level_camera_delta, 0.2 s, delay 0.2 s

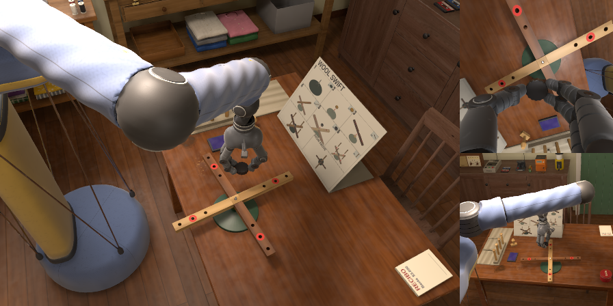R 48 959 754, 1 100 -1, -100 1 5, 32, tips 0 -29 176, 15 26 178, -15 25 178. Base. Camera 1917, 1 77 64, 100 -1 0

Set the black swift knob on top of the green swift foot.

R482560452500476500485t500510497i500492498m500493498 B500500500
